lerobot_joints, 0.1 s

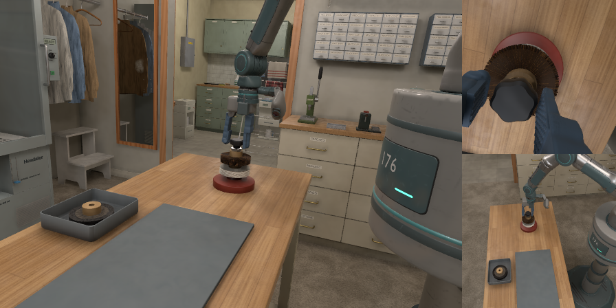R joints 57 61 88 0 30 -122, 360 -507 967, 0 0 -100, -90 43 0, 51. Torso joints 433. Base. Camera 486 474 1202, -9 -96 -26, -100 7 7
{"j1.pos": 57.0, "j2.pos": 61.3, "j3.pos": 88.0, "j4.pos": 0.1, "j5.pos": 30.4, "j6.pos": -121.6, "grip.pos": 57, "t1.pos": 432.5, "forward.pos": 0.0, "left.pos": 0.0, "turn_left.pos": 0.0}

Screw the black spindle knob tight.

{"j1.pos": 57.7, "j2.pos": 62.1, "j3.pos": 85.8, "j4.pos": -0.6, "j5.pos": 32.0, "j6.pos": -150.1, "grip.pos": 57, "t1.pos": 432.5, "forward.pos": 0.0, "left.pos": 0.1, "turn_left.pos": 0.0}
